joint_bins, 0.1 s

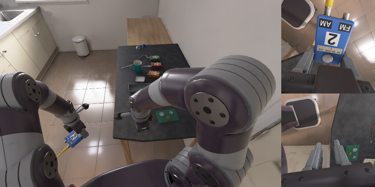R joints -25 -5 14 135 -3 32 116, 289 -90 267, 7 0 -100, 100 3 7, 30. L joints 3 26 16 115 1 21 121, 404 207 158, 2 0 -100, 82 57 2, 64. Torso joints 778. Base. Camera 17 -20 832, 63 -17 -75, -26 -97 0

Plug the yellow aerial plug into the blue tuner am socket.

128 128 128 128 128 128 128 83 129 129 128 127 130 131 133 147 128 128 128 128
